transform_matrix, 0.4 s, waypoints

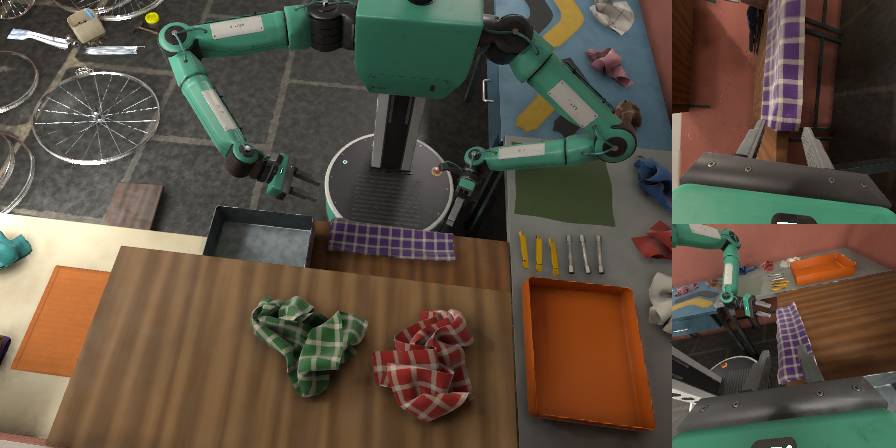R 507 -223 209, 2 88 -48, 100 -2 1, 40. L 436 183 5, 90 -32 -29, -27 10 -96, 54. Base. Camera 1162 -67 1277, -46 -7 -88, -13 99 -1
right matrix: -0.001 1.000 0.018 0.507 0.479 -0.015 0.878 -0.223 0.878 0.009 -0.479 0.209; gripper: 0.040
left matrix: -0.332 -0.269 0.904 0.436 -0.943 0.096 -0.318 0.183 -0.002 -0.958 -0.286 0.005; gripper: 0.054
base: 0.000 0.000 0.000

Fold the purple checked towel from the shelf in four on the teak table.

right matrix: 0.005 1.000 0.006 0.535 0.173 -0.007 0.985 -0.217 0.985 -0.004 -0.173 0.253
left matrix: -0.332 -0.269 0.904 0.435 -0.943 0.096 -0.318 0.183 -0.002 -0.958 -0.286 0.005
